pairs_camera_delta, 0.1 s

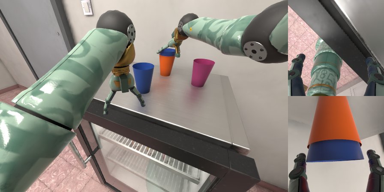R 115 -210 546, -18 12 98, -97 13 -20, 83, tips 0 -50 97, 0 50 97. L -50 31 302, 0 83 55, 94 -18 28, 83, tips 0 50 96, 0 -49 97. Camera 248, 0 -83 -56

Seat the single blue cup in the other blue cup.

R: position x=+2 y=-6 z=-35 rotation rx=-0.1 ry=-0.8 rz=-0.5 thumb thumb_x=+0 thumb_y=+1 thumb_z=+0 index index_x=+0 index_y=+0 index_z=+0 | L: rotation rx=+0.1 ry=+0.0 rz=+0.0
